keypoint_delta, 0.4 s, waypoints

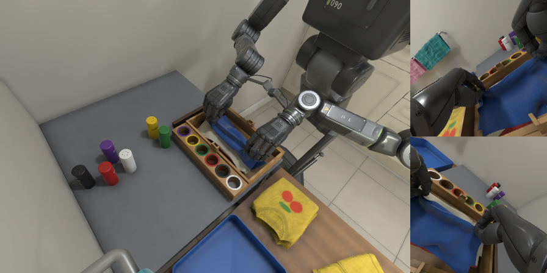R 84 539 504, -10 99 -10, -75 -14 -64, 0, tips 14 47 121, 17 58 125, 4 55 125, -13 51 122, -28 53 109. L 191 542 378, -38 88 -27, 67 47 57, 0, tips 17 -51 120, 26 -57 126, 3 -54 124, -13 -50 122, -27 -53 110. Base. Camera 608, 6 78 62, 100 -8 0

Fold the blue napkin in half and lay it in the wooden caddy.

R495504495497501499497500499t505522489i502481492m500493497r500500500l500500500 L494505496497498497497497497t502480488i494519492m501507497r500500500l500500500 B500500500
